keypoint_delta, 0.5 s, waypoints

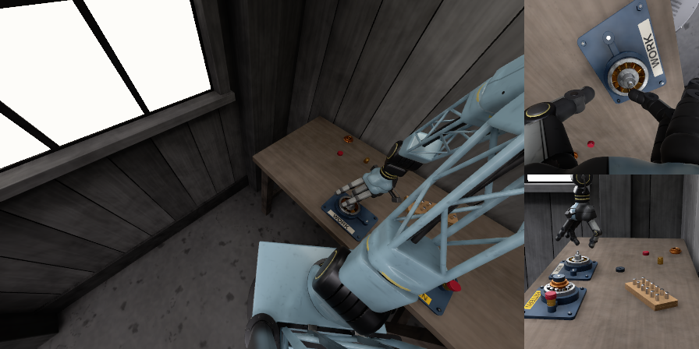R 469 704 384, 0 100 0, -99 0 -15, 56, tips 0 -40 166, 30 124 158, 0 39 169, -30 125 157. Base. Camera 1689, 0 81 58, 100 0 0

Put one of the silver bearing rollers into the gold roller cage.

R619501512475500502526500495t500510492i500501499m500486490r500500500
